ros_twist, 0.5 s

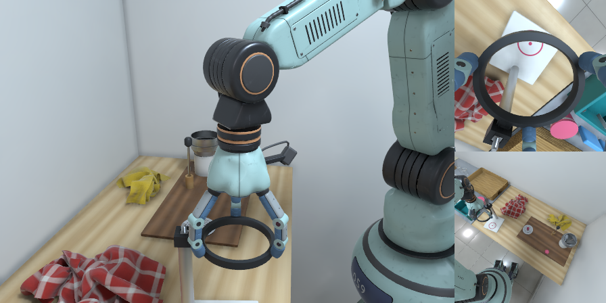R 398 109 215, 0 0 -100, 24 97 0, 112, tips 0 -66 147, 56 30 147, -55 30 147. Base. Camera 519 531 535, -22 -90 -38, -97 24 0

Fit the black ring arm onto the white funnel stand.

twist: {linear: {x: -0.001, y: 0.000, z: 0.001}, angular: {x: 0.00, y: 0.00, z: 0.00}}
gripper: {position: 0.134}
thumb: {thumb_x: 0.000, thumb_y: -0.031, thumb_z: -0.004}
index: {index_x: 0.036, index_y: 0.022, index_z: -0.002}
middle: {middle_x: -0.036, middle_y: 0.023, middle_z: -0.002}
cmd_vel: {linear: {x: 0.000, y: 0.000}, angular: {z: 0.000}}
